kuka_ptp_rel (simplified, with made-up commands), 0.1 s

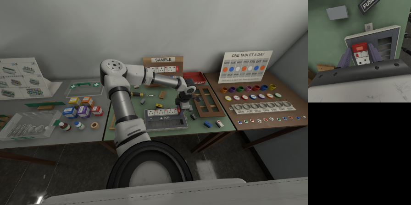R joints -25 101 108 116 88 70 2, 623 -211 55, 0 1 -100, -100 -1 0, 52. Torso joints 666. Base. Head -4 53. Camera 244 -6 650, 61 -5 -79, -8 -100 0

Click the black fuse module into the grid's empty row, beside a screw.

PTP_REL {A1 0.19, A2 0.78, A3 -1.12, A4 0.19, A5 -1.14, A6 0.65, A7 -1.22}
